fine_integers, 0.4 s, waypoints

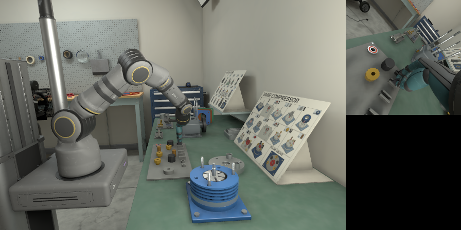R 408 327 48, 0 0 -100, -2 100 0, 2, tips 13 30 105, 20 45 106, 6 44 106. Base. Camera 363 -629 368, 2 98 -20, 100 -2 -4
40805,32717,4807,318,-31408,-7,162,1255,3037,10477,1987,4477,10561,579,4441,10567,0,0,0

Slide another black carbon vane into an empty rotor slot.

40807,32711,4776,346,-31405,-7,0,1355,3837,10277,1887,4177,10461,479,3941,10367,-1,8,0
